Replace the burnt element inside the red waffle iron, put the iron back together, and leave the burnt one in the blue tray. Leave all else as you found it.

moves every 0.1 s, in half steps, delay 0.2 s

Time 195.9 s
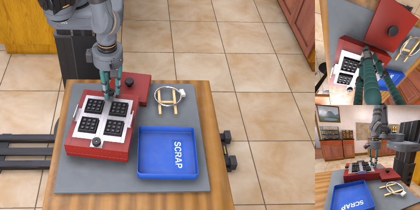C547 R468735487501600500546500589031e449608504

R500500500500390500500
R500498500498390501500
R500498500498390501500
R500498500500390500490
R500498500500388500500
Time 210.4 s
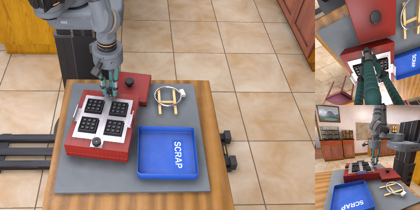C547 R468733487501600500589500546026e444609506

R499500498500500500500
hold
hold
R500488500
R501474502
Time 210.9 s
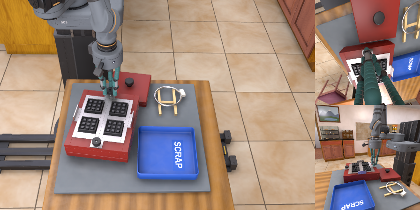C547 R468733487500600500588500548026e444609506

R500452508500504500500
R501442518500510500500
R503474539502520499500
R505520559502532501500e512506519
R505552567502536501500
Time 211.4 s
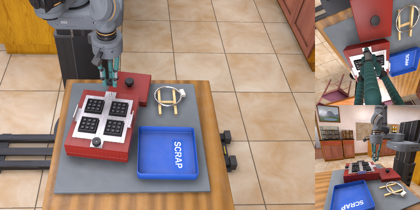C547 R468723491501600500592499540026e439603513

R504566563502534499500
R502570549501526498500e544536500
R501566531499516498500e541544497
R500552515502508499500e531536491
R502536506502504499500
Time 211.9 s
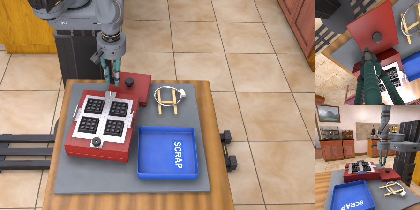C547 R469740505500600500599500515026e450612515

R500522500
R500512500
R500506500
hold
hold
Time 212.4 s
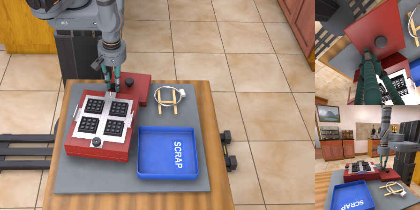C547 R469746506501600500599499513026e454616513

R500500500500500500514
hold
hold
hold
R500498500
R500488500
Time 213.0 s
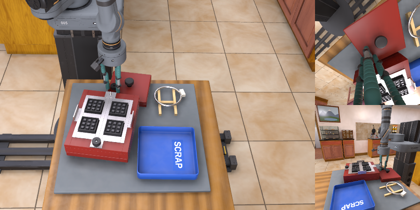C547 R469746506501600500599499513040e454616513

R500472500
R499446496
R497424490500504500500
R498414471500512500500
R496416449500518500500
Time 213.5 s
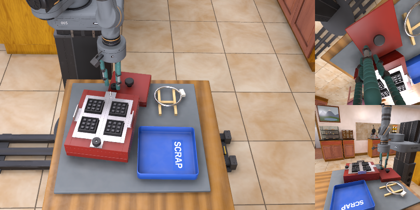C547 R469737505501600500599499513040e446608516

R493440425501528502500
R492466409501534502500
R493484402501536502500
R492494400499538502500
R490498401498538501500
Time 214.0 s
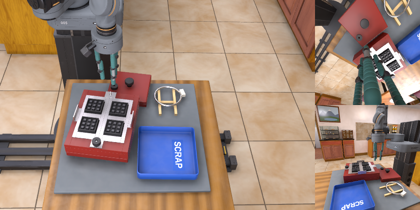C547 R468721488501600501599499489040e436605511

R491498403498536501500
R491498403498538501500
R491498403498538501500
R491496403498536501500
R491496403498536501500
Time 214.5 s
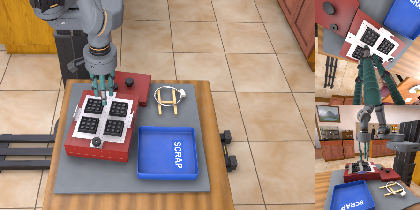C547 R465720461501600501589500455040e438611496

R491498403498536501500
R492504407496536501500
R495522424496530501500
R497540447498520501500
R498542471498510499500
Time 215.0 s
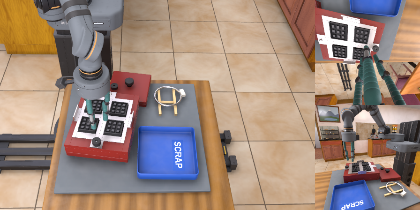C547 R463720436500600501569501428040e440622481

R499536490
R500524500
R501514502
hold
hold
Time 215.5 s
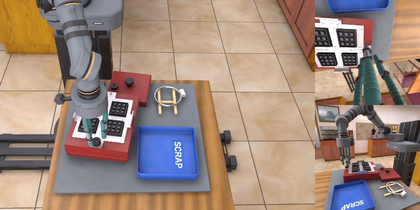C547 R462729430501600500564500423040e441628477

hold
hold
hold
R502504499500508500500
R504506499500514500500
R504506499500514500500
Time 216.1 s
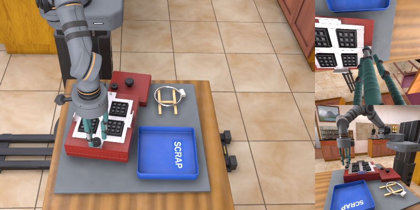C547 R462730430501600500562500422040e441628477

R502506499500518500500
R502506499500552500500
R500504500500590500500
R500502500500606500500
R500502500500610500500
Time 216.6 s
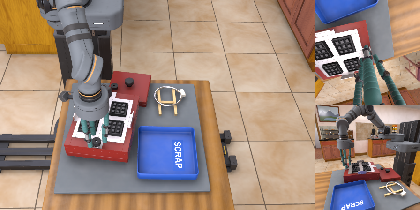C547 R463731430501600500525500403040e442629476

R500504500500610500500
R500504500500612500500
R500502500500610500500e498502499
R500502500500610500500
R500502500499610498500
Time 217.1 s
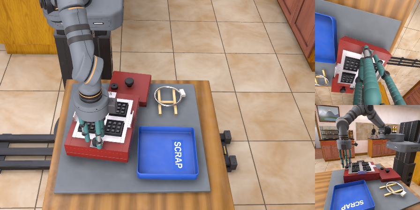C547 R463732430500600500429500430040e443628476

R500504500499612498500
R502502499500610500500
R500502500500610500500
R500502500500610500500
R500504500500610500500
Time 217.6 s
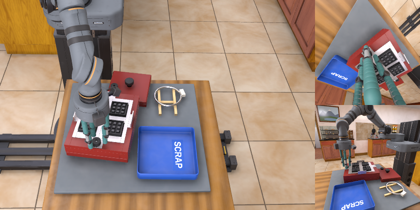C547 R463733430501600500404501526040e444628476

R500504500500612500500
R501502502500610500500
R501502502500610500500
R500502500500610500500
R499504498500610500500
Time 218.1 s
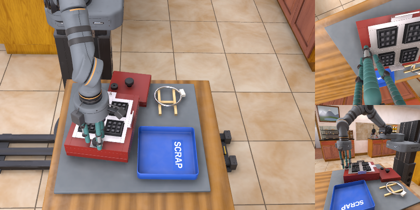C547 R463734430501600500474500597040e445627475

R500504500500610500500
R501502502500612500500
R500502500500604500479
R500502500500564500500
R500504500
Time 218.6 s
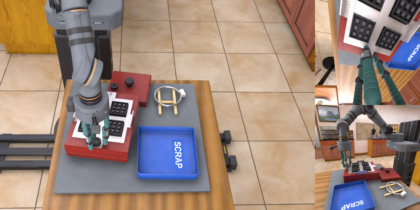C547 R463735430501600500570499572039e447626475

hold
hold
R501502502501456502500
R501502502501414502500
R501502502500396500490
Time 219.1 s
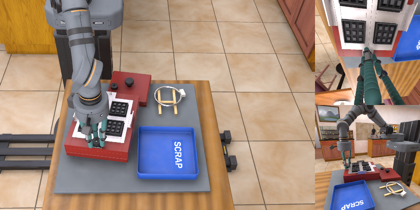C547 R463735430501600500567500574026e447627475

R501502502500394500500
R501502502500396500500
R501502502500398500500
R501502502500396500500
R501502502500396500500
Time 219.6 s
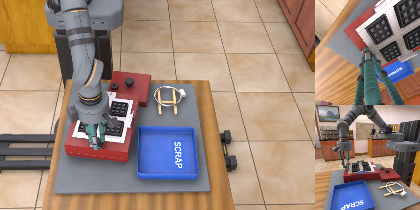C547 R463735430501600500477500597026e446627475

R501502502500396500500
R501502502500396500500e490508501
R501502502500398500500
R500502500500398500500
R500502500500398500500
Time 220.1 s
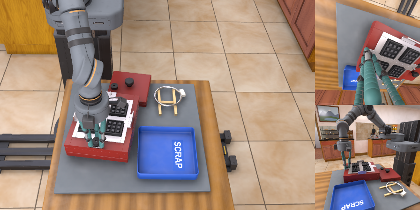C547 R463735430501600500406501535026e444629475

R500502500498396501500
R500502500498396501500
R500502500500396500500
R500502500500396500500
R500502500498396501500
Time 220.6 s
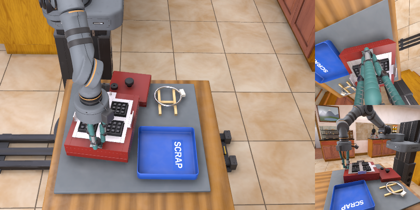C547 R463735430501600501419501442026e443630475

R500502500498396501500
R499502498500398500500
R499502498500398500500
R499502498498398501500
R501502498498396501500
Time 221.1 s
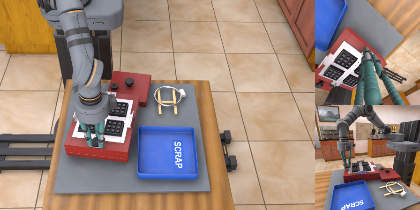C547 R463735430501600501502501400026e442630475

R502502499500396500500
R502502499500396500500
R502502499500396500500
R502502499499396498500
R502502499499402498500
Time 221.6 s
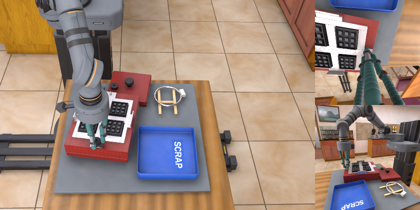C547 R463735430500600501584500446026e442631475

R502502499500440500500
hold
R502502499499498498500
hold
hold
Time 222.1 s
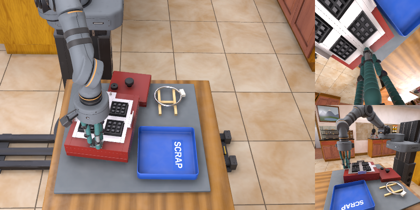C547 R463735430500600501599500490026e441631476

R502502499499546498510
R502502499499594498509
R502502499500612500500
R502500499500612500500
R500498500500610500500e496500501
R498498501500610500500
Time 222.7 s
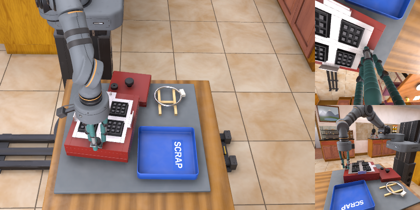C547 R463735430500600501573500431035e442631475

R498500499500610500500
R502502499500610500500
R502500499500612500500
R500500500500612500500
R500500500500610500500
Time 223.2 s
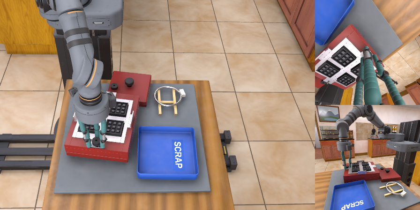C547 R463735430500600501478501403035e442630475

R500500500500610500500
R500500500500610500500
R500500500500610500500
R500500500500610500500
R500500500500610500500
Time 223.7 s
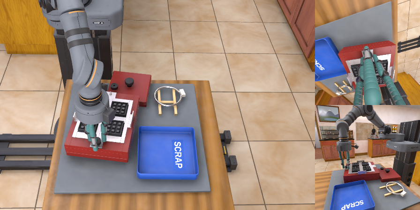C547 R463735430501600501404501470035e443629475

R500500500500612500500
R500500500500610500500
R500500500500610500500
R500500500500610500500
R500498500501610502500
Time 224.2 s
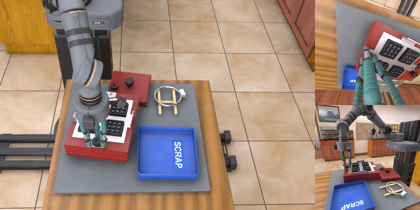C547 R463735430501600501427500568035e445628475

R500498500501610502500
R500500500500610500500
R500502500500612500500e501500502
R501500502500610500500
R498500501500610500500
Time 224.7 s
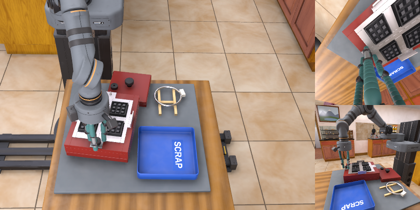C547 R463735430501600501521499598035e446627475

R500500500500610500500
R502500499501596502484
R500500500501518502500
R500500500500434500500
R502500499500396500500
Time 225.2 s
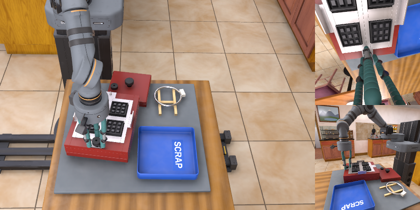C547 R463735430501600500590499543031e448627475

R501500502500388500500
R501500502500388500500
R501500502500390500500
R501500502500390500490
R501500502500390500500
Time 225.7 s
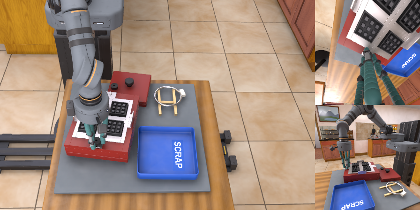C547 R463735430500600500516500599026e446627475

R501500502500390500500
R501500502500388500500
R501500502500390500500
R501500502500390500500
R501500502500388500500
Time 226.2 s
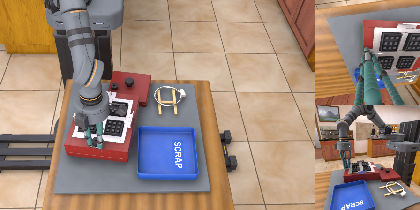C547 R463735430500600500423500564026e445628475

R500500500500388500500
R500500500500390500500
R500500500500390500500
R500500500500388500500
R500500500500390500500
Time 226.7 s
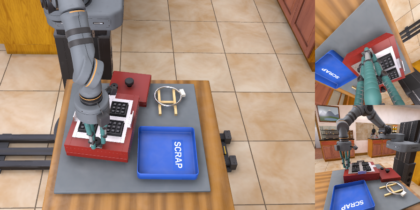C547 R463735430500600500406501466026e444629475

R500500500500390500500
R500500500500390500500
R499500498500388500500
R499500498500390500500
R499500498500390500500
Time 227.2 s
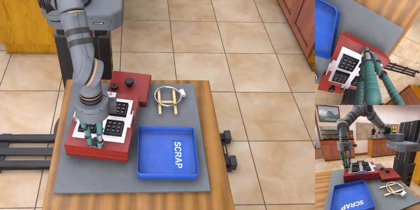C547 R463735430500600500482500402026e443630475

R501500498500390500500
R502500499500390500500
R502500499500388500500
R502500499500388500500
R502500499500396500500
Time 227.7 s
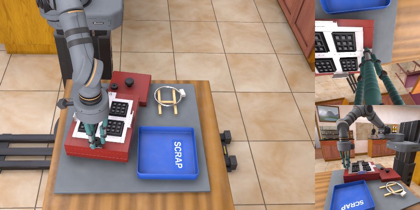C547 R463735430500600500576500435026e442631476

R502500499500436500500
hold
hold
R502500499500500500500
hold
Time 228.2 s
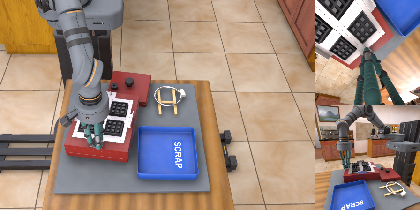C547 R463735430501600501599500490026e441631476

hold
R502500499500548500510e496504501
R502500499500594500509
R502500499500610500500
R501500502500612500500
R500500500500612500500
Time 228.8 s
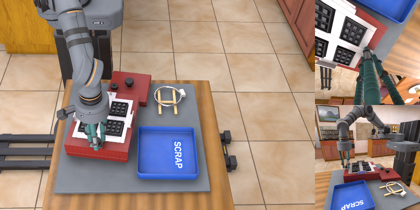C547 R463735430501600500580500440035e441631476

R498500501500610500500
R498500501500610500500
R500500500500610500500
R500500500500610500500
R500500500500610500500
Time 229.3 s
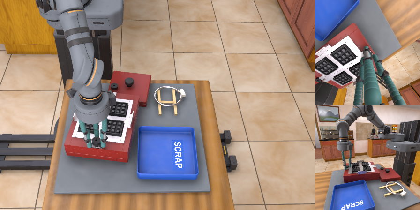C547 R463735430500600500487500401035e442630475

R500500500500610500500
R500500500500610500500
R500500500499610498500
R500500500499610498500
R500500500500610500500
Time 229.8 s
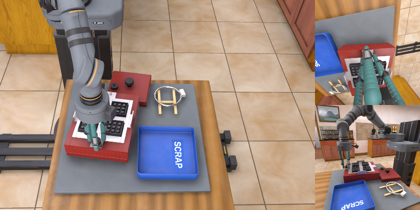C547 R463735430501600500408501461035e443629475

R500500500500610500500
R500500500500612500500
R500500500500612500500e500502500
R500500500500610500500
R500500500500608500500
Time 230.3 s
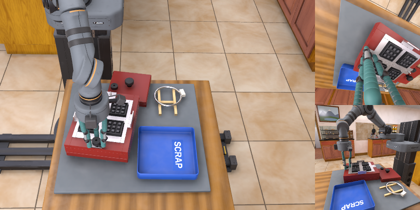C547 R463735430500600500420500560035e444628475

R500500500500608500500
R502500501500612500500
R500500500500610500500
R500500500500610500500
R500500500500610500500
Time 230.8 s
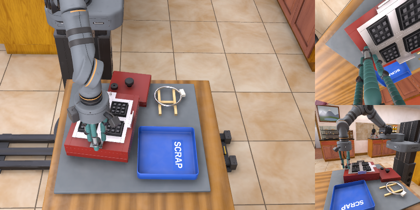C547 R463735430501600500511500599035e446627475

R500500500500610500500
R501500502500610500500
R500500500500594500484
R500500500500518500500
R500500500501436502500
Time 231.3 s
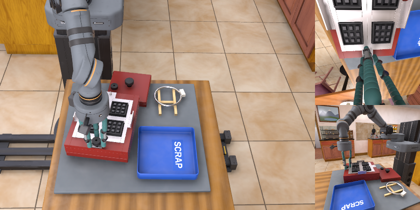C547 R463735430501600500590499544035e447627475

R498500501501396502500
R502498499500388500500
R501498502500390500500
R501498502500388500500
R501498502500390500500
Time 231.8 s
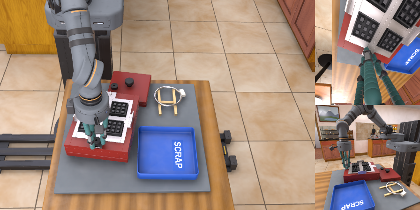C547 R463735430500600500526500596026e447627475

R501498502500390500490
R501498502500390500500
R501498502500388500500
R501498502500388500500
R501498502500390500500
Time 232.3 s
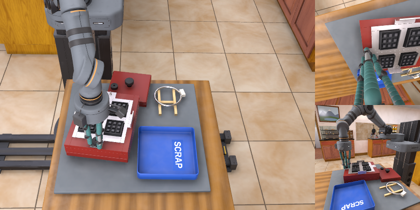C547 R463735430500600500430500571026e445628475

R500498500500390500500
R500498500500390500500
R500498500500390500500
R500498500500388500500
R500498500500390500500
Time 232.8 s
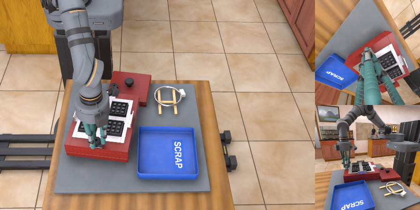C547 R463735430500600500403501475026e444629475

R500498500500390500500
R500498500500390500500
R500498500500388500500
R499498498500388500500
R499498498500390500500
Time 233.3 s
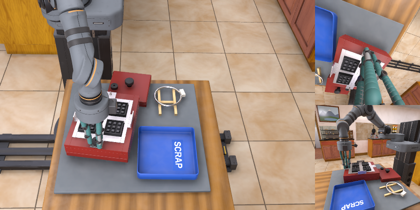C547 R463735430501600500472501404026e443629475

R499498498500390500500
R501498498498390501500e492508502
R502498499498388501500
R502498499498388501500
R502500499500390500500
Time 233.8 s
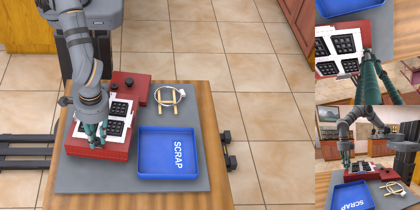C547 R463735430501600501569500427026e441631476

R502500499500398500500
R502500499498434501500
hold
hold
R502500499500500500500
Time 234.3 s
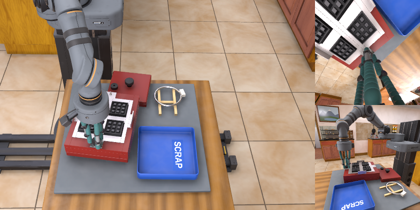C547 R463734430500600501599500489026e441631476

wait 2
R502500499500546500510
R502500499500594500509
R502500499500612500500
R501500502500612500500
R498500501500610500500
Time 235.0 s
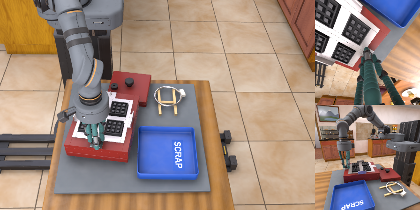C547 R463734430501600500585500448034e441631476

R498500501500610500500
R500500500500610500500
R500500500500610500500
R500500500500610500500
R500500500500612500500
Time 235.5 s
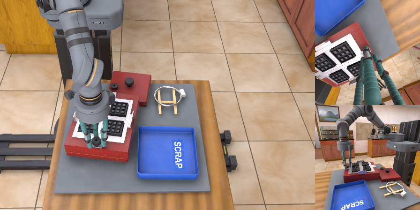C547 R463734430501600500498500400035e442630475

R500500500500610500500
R500500500500610500500
R500500500500610500500e499500502
R498500501500610500500
R498500501499610498500
